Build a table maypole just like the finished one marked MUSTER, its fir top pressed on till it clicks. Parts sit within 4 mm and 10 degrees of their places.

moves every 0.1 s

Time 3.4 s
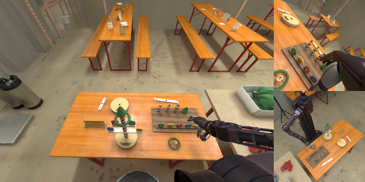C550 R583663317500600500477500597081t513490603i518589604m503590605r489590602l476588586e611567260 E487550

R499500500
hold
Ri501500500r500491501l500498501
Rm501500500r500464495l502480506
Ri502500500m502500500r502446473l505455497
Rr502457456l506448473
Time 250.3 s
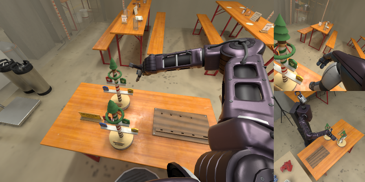C550 R501612370466594506516500599044t513511604i520568605m505568605r492534556l482533550e570547318 E480550

hold
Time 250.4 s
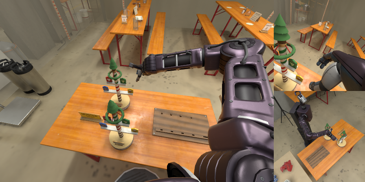C550 R501612371466594506516500599044t513511604i520568605m505568605r492534556l482533550e570547318 E480550

done
